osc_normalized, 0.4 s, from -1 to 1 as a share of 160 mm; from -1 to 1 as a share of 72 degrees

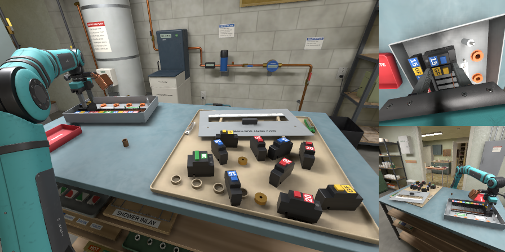R 509 698 959, -1 0 -100, 84 54 -1, 53. Base. Camera 191 -280 1268, 66 57 -49, 63 -78 -6

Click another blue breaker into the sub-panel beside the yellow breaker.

[0.028, -0.303, 0.209, 0.001, -0.003, 0.004, 0.04, 0.000, 0.000, 0.000]
